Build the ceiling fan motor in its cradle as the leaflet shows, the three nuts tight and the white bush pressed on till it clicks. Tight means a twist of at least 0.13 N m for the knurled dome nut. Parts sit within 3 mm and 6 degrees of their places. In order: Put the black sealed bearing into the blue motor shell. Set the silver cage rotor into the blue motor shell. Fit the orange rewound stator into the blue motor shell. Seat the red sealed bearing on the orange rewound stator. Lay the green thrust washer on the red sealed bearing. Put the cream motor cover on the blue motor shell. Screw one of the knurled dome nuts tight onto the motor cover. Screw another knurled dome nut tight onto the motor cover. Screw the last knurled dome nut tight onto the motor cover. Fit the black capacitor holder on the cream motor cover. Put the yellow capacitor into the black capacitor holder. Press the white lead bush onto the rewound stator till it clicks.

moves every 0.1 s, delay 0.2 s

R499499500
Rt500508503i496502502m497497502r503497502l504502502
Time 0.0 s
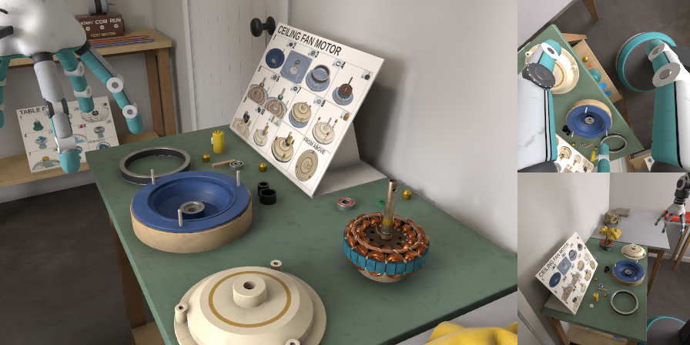C527 R443550379500600500449500586158t500410647i585472647m553573647r447573647l415472647e384415420

Rt500537510i482508507m488484507r512485507l518508507
Rt500569507i461516510m475466510r526467510l538517510
Rt500591489i450520507m468457508r533458508l549522507
Rt500578476i455517502m471461503r531461502l545519502
Rt500546478i471511499r520475499l529512499
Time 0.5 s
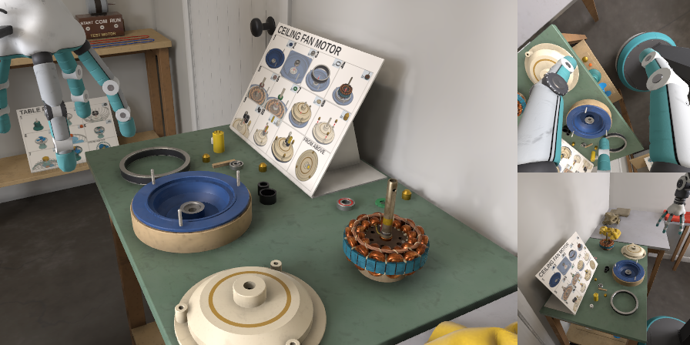C527 R443550379500600500449500586119t500444656i570479653m543559653r457560653l429479653e384415420

Rt500518489i494503500m493490499r507492499l506503500
Rt500507495i497501499m500500499r501498499l503501499
Rt500496503i494501492m497496491r502496492l507500492
Rt500492505i488501474m497495474r504491474l509498473
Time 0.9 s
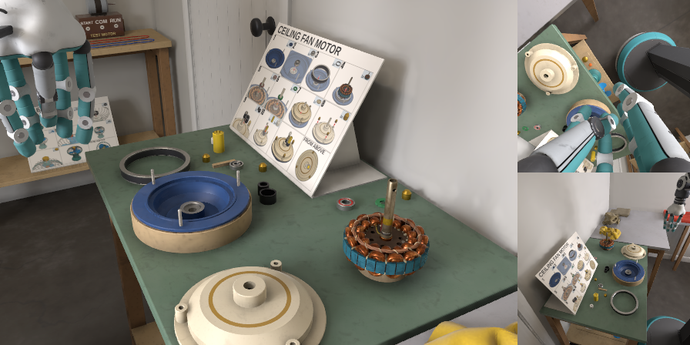C527 R443550379500600500449500586035t500520635i529495656m516523656r486524656l470497656e384415420

Rt500480512i496497459m499498457r499497459l504496459
Ri504495464m504505462r496503463l496494464
Rt500486509i510495477m503507475r497507475l492495478
Rt500492505
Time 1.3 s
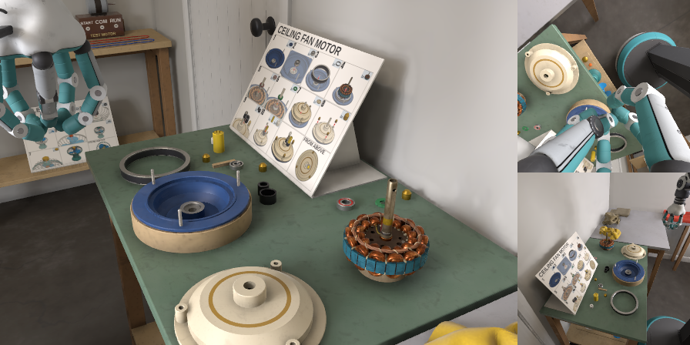C527 R443550379500600500449500586022t500518635i517497640m512515642r488516642l482497640e384415420

Ri504499496m502503496r498503496l497499496
R500500501
R503499511500501500500t500499500
R508497526500503500500
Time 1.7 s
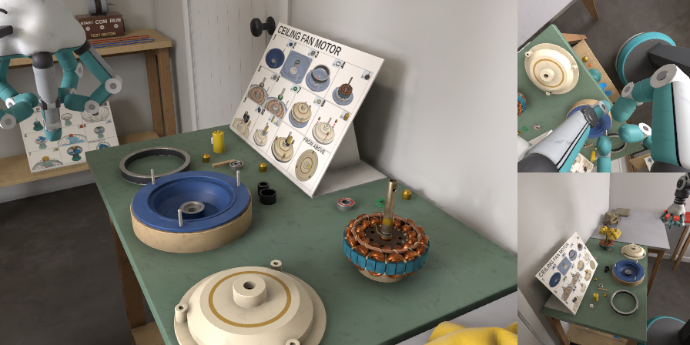C527 R443550379500600500449500586019t500501646i525492609m515521609r485521609l475492610e384415420

R514495541500504500500
R517494550500505500500
R518494554500505500500
R518495555500505500500
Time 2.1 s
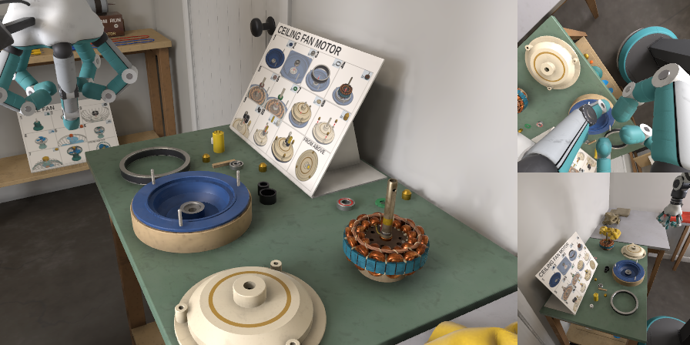C527 R447549389500600500452500588020t500500646i526492608m516522608r484522608l475492608e384414425

R518495554501505500500
R519496553501505499500
R519497553501506499500
R519498554501506500500
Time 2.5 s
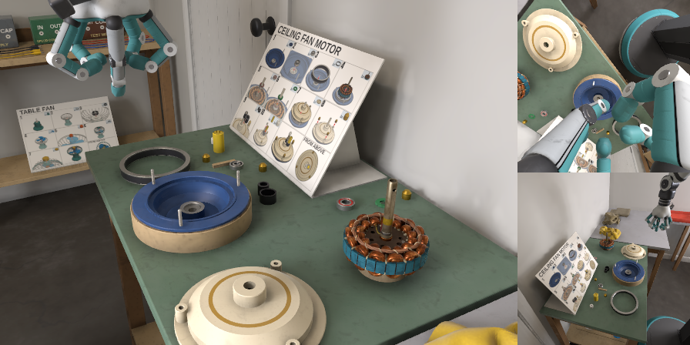C527 R454547413499600499459500591020t500500646i526492608m516522608r484522608l475492608e385413434

R520499555501505500500
R519500555501505500500
R519500554501505500500
R519499554501505499500
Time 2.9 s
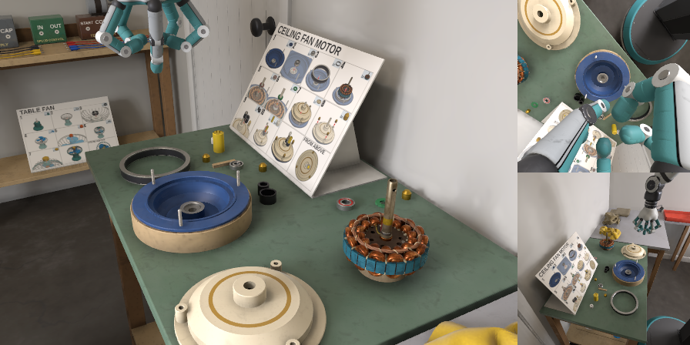C527 R463546437499600499467500594020t500500646i526492608m516522608r484522608l475492608e389414441

R518499554501506499500
R518499554501506500500
R519500553501505500500
R519502552501505500500
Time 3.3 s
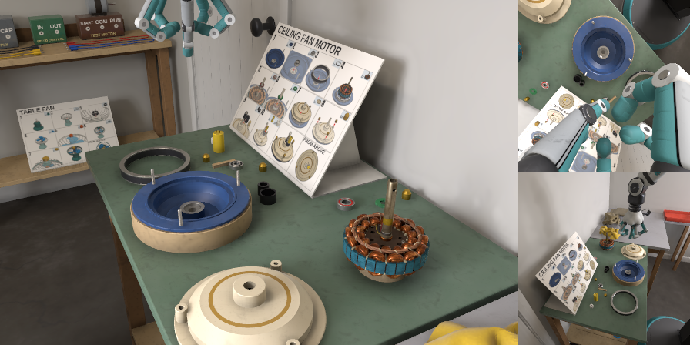C527 R470546459500600499474501597020t500500646i526492608m516522608r484522608l475492608e395417450

R518507550501505499500
R517513548501505499500
R514516539501505500500
R509515527501503500500
